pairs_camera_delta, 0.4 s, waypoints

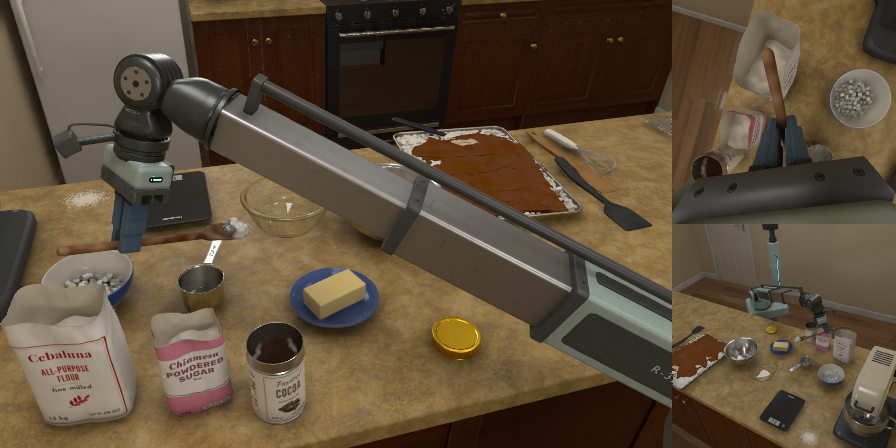R -286 22 756, -26 91 33, -69 -41 59, 11. Camera 682, 1 -82 -57

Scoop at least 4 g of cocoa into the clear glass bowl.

position x=+19 y=-44 z=+83 rotation rx=+0.2 ry=+0.1 rz=-0.1 grip=-11
